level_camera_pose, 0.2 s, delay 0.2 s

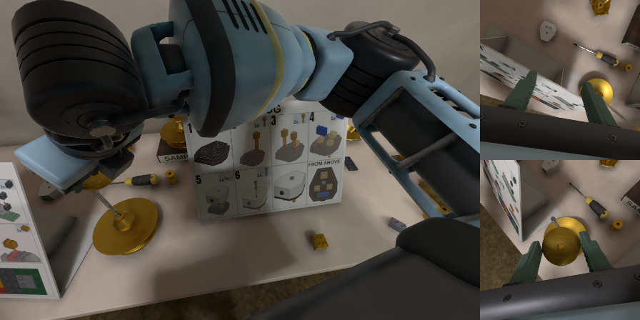R -233 220 190, -57 79 24, 40 1 92, 54. L -493 152 221, -8 95 30, 96 0 28, 64. Base. Head -20 46. Camera 484, 0 72 70, 100 0 0
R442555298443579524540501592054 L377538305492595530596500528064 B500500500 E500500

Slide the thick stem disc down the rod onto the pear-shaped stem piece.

R430556301443579524540500592044
